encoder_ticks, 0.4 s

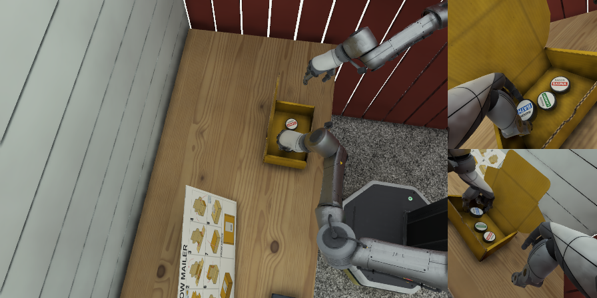R joints 3 77 -26 124 43 -41 34, 532 -410 146, 8 3 -100, 95 31 9, 37, tips 13 14 134, 16 87 136, 7 47 80, -11 44 71. L joints 67 11 -93 86 27 -68 91, 596 -167 58, 0 0 -100, -96 29 0, 29, tips 13 -19 134, 17 -80 135, 7 -48 68, -11 -46 60. Torso joints 782. Base. Camera 659 328 1388, 13 -31 -94, -98 -18 -7
2082,2923,1752,3458,2543,1578,2437,37,13,14,134,16,87,136,7,47,80,-11,44,71,2813,2168,994,3026,2355,1278,3085,29,13,-19,134,17,-80,135,7,-48,68,-11,-46,60,782,0,0,2048

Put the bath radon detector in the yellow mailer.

2083,2924,1752,3459,2543,1578,2437,37,13,14,134,16,88,136,7,47,79,-11,44,71,2779,2149,974,2973,2318,1317,3093,14,15,-30,133,18,-69,133,7,-48,68,-11,-46,60,782,0,0,2048
